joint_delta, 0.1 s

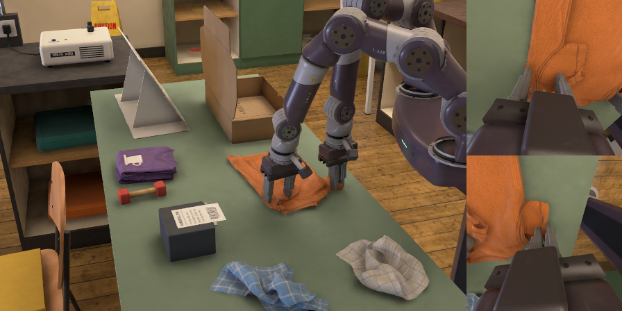R joints -34 31 33 111 8 7 88, 293 -25 17, -5 -1 -100, -88 -48 5, 10. L joints -17 45 20 95 26 15 -69, 458 44 18, 7 -14 -99, -87 -49 0, 50. Torso joints 729. Base. Camera 491 1341 815, 6 -88 -47, -100 -6 -1

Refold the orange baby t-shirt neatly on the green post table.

R500504499498496500503498 L500503502497504499496500
